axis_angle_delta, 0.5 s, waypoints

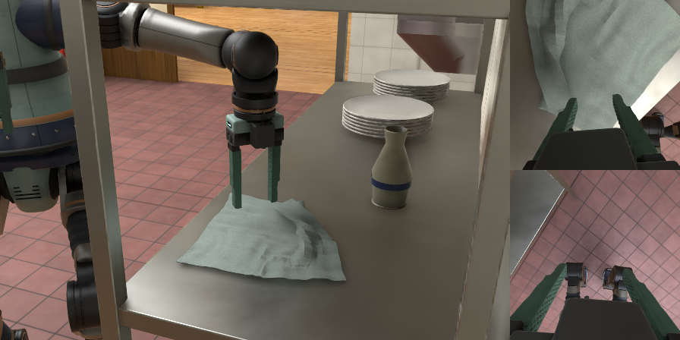R 408 43 173, 0 0 -100, 0 -100 0, 80. L 461 453 44, -1 0 -100, 17 -99 0, 50. Camera 1262 288 432, -90 19 -38, 20 98 0

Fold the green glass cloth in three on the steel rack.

right position: 0.0 0.0 0.0
left position: 2.1 3.7 -0.2; rotation: -0.01 0.01 -1.00 19.0
